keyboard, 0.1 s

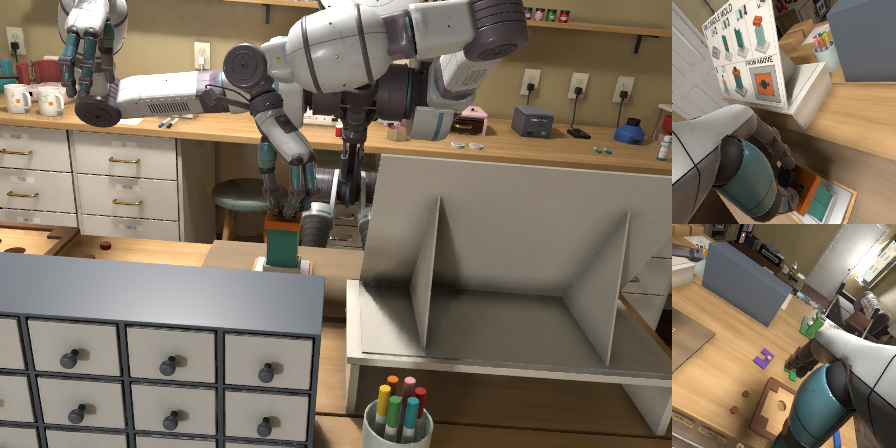R -462 227 1151, 0 100 0, -3 0 -100, 119, tips 21 -13 152, 30 130 154, 6 130 155. L -67 391 981, -1 100 0, -80 -1 59, 23, tips 21 -37 153, 34 -81 155, 9 -79 155. Base. Camera 554, 3 40 92, 100 -8 0

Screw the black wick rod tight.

L> x3 thumb 1 0 -1 index 0 -2 0 middle 0 -2 -1
